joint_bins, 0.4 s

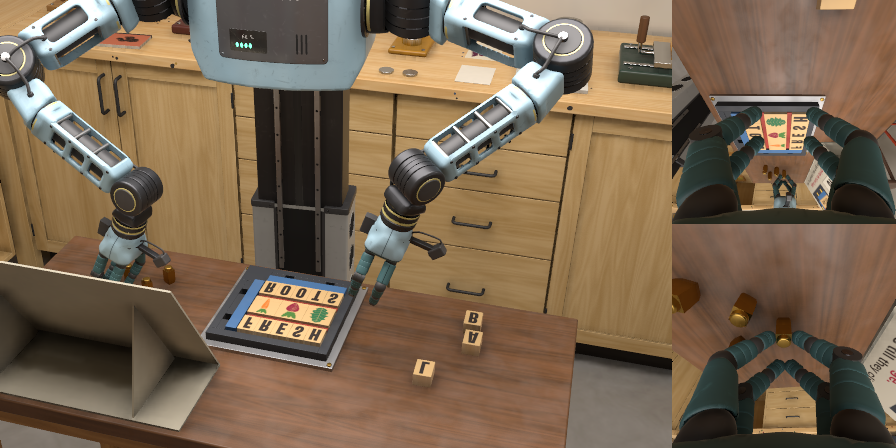R joints 61 50 -111 111 -128 80 -91, 308 -263 40, -8 -34 -94, 97 -24 0, 16, tips 19 -16 131, 19 16 131, -19 8 131, -19 -6 132. L joints 77 72 -111 120 -98 51 41, 350 214 129, -2 -31 -95, 100 -9 1, 45, tips 19 31 131, 19 -31 131, -19 -31 131, -19 31 131. Torso joints 910. Base. Camera 1584 391 991, -84 -16 -51, -19 98 0

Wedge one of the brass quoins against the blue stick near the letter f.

128 128 128 128 128 128 128 0 128 149 118 128 98 111 128 102 108 128 154 108 128 128 128 128 128 128 128 104 128 128 128 128 128 128 128 128 128 128 128 128 128 128 128 128
